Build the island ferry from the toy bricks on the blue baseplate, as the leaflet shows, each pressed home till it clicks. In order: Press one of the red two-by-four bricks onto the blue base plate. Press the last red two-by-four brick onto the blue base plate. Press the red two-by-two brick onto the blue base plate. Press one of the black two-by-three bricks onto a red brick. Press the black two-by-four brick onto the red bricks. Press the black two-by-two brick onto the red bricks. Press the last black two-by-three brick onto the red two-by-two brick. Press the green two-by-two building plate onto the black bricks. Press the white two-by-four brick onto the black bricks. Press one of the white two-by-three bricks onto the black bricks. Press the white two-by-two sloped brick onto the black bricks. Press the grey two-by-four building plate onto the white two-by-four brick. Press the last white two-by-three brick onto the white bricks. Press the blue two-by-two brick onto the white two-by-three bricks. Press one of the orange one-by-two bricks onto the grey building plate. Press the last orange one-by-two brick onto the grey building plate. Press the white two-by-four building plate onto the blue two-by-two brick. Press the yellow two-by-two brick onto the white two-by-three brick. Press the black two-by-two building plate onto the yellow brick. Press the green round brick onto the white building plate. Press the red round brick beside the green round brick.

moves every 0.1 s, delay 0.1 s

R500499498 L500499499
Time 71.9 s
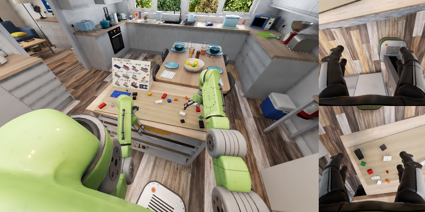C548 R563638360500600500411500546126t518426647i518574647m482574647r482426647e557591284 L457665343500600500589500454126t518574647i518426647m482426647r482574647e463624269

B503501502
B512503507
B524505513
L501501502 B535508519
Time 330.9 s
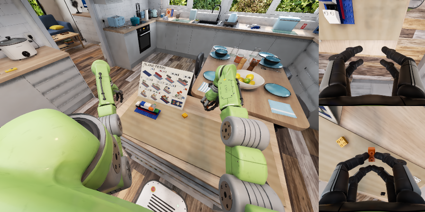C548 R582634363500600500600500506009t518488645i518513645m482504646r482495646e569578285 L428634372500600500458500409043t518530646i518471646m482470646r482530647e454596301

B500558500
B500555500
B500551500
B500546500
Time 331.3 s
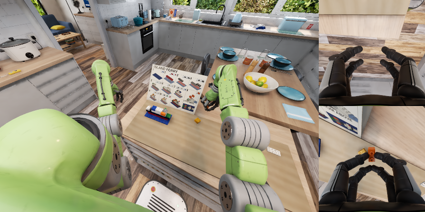C548 R582634363500600500600500506009t518488645i518513645m482504646r482495646e569578285 L428634372500600500457500409043t518530646i518471646m482470646r482530647e453596301

B500540501
B500534500
B500527500
B500520500
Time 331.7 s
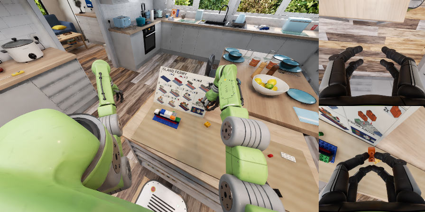C548 R582634362500600500600500506009t518488645i518513645m482504646r482495646e569578285 L429634372500600500457500409043t518530646i518471646m482470646r482530647e453596301

B501513500
B501506500
hold
hold
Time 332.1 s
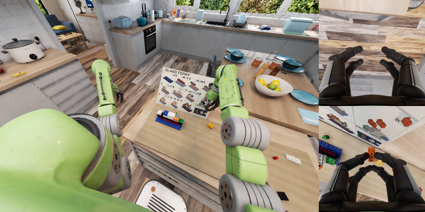C548 R582634362500600500600500506009t518488645i518513645m482504646r482495646e567578286 L429634372500600500457500409043t518530646i518471646m482470646r482530647e452596302

hold
hold
hold
hold
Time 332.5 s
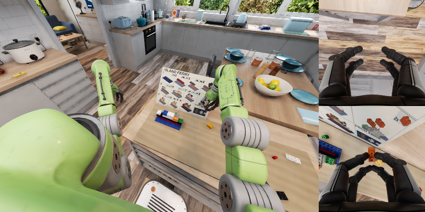C548 R582634363500600500600500506009t518488645i518513645m482504646r482495646e566578287 L428634372500600500458500409043t518530646i518471646m482470646r482530647e450596303

hold
hold
R500499498500502500500
R499499498500505500500e500505502
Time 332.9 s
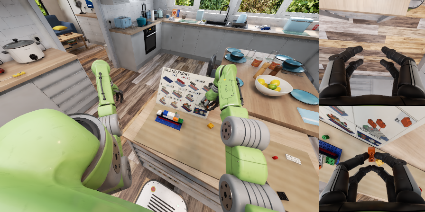C548 R582634363500600500600500506009t518488645i518513645m482504646r482495646e566578287 L428634372500600500458500409043t518530646i518471646m482470646r482530647e450596302

R497499498500509500500
R496500497500514500500
R495499498500520500500
R493499497500525500500
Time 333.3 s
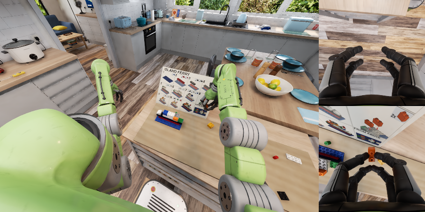C548 R580633363500600500599500486009t518488645i518513645m482504646r482495646e565580287 L428633372500600500457500409043t518530646i518471646m482470646r482530647e450595302

R492499497500529500500
R491499497500532500500
R491500497500534500500
R491499497500534500500
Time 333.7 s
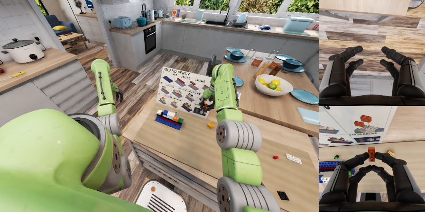C548 R577633362500600500587500450009t518488645i518513645m482504646r482495646e564582287 L428633372500600500458500409043t518530646i518471646m482470646r482530647e450595302

R490500497500534501500
R490499498500534500500
R491499497500534500500
R491499497500534500500
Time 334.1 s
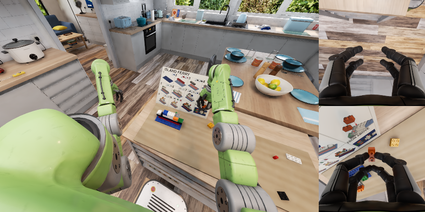C548 R573633362500600500553500415009t518488645i518513645m482504646r482495646e562586286 L428633372500600500458500409043t518530646i518471646m482470646r482530647e450595302

R491499497500534500500
R490499498500534500500
R490500497500534501500
R491500497499534501500
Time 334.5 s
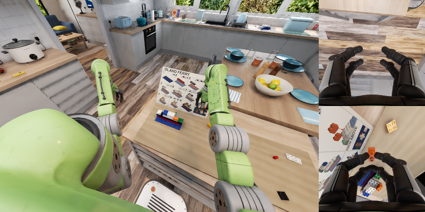C548 R569633362500600501507501400009t518488645i518513645m482504646r482495646e560589287 L428633372500600500458500409043t518530646i518471646m482470646r482530647e451595302

R491499497499534500500
R491499497500534500500
R490499497500535500500
R491499497500535500500e495502501
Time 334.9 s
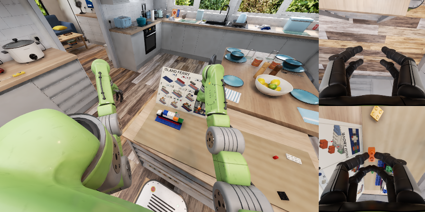C548 R565633361500600500460500409009t518488645i518513645m482504646r482495646e558592287 L428633372500600500458500409043t518530646i518471646m482470646r482530647e451595302

R491499498500534500500e495498500
R491500497500534500500e495498500
R490499497500534500500e495500500
R491498497500534500500e495500500
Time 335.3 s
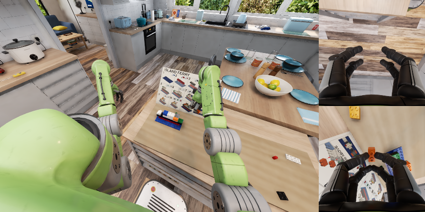C548 R561634361500600500421500439009t518488645i518513645m482504646r482495646e556594287 L428634372500600500458500409043t518530646i518471646m482470646r482530647e451596302

R491499497500534501500e496500501
R491500497500535501500e496499501
R490500497500535500500e495500501
R490499497500534500500e495498500 Le500501502
